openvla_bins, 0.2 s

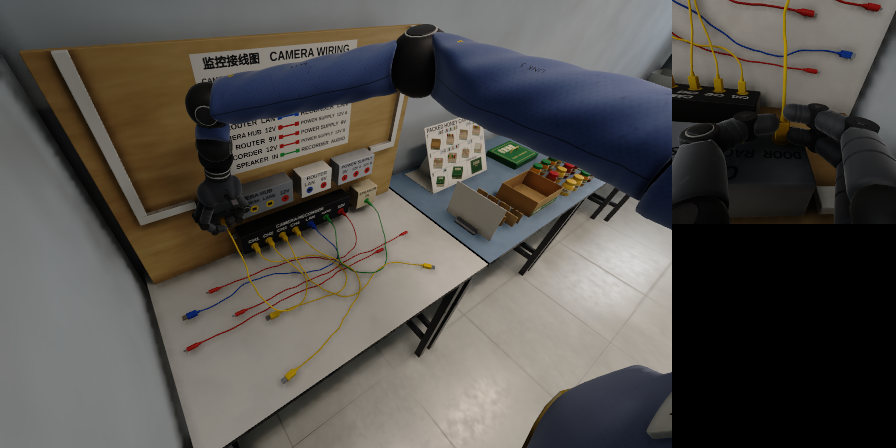R -322 6 864, -17 71 69, -78 33 -54, 6, tips 0 -17 159, 15 8 160, -15 14 161. Base. Camera 822, 6 -73 -68

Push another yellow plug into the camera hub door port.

129 128 128 128 128 128 0 128 122 131 128 134 131 128 133 130 128 128 128
